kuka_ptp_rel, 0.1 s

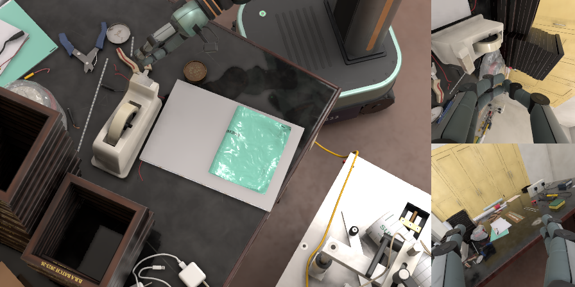R joints -20 22 96 132 -25 0, 509 -254 282, 90 43 -7, 36 -83 -41, 126, tips 0 -75 146, 12 74 147, -12 74 147. L joints -10 -5 80 -97 -19 -71, 543 278 169, 90 32 -30, 22 27 94, 0, tips 0 7 145, 12 -5 146, -12 -6 146. Torso joints 904. Camera 559 935 1453, -8 -32 -94, -97 25 0

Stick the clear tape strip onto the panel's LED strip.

L: PTP_REL {A1 -0.77, A2 0.34, A3 2.75, A4 6.64, A5 -0.12, A6 -4.97}
L: SET_thumb({thumb_x 0.0, thumb_y -1.1, thumb_z -0.1})
L: SET_index({index_x 0.0, index_y 2.2, index_z -1.0})
L: SET_middle({middle_x 0.0, middle_y 1.1, middle_z 0.0})
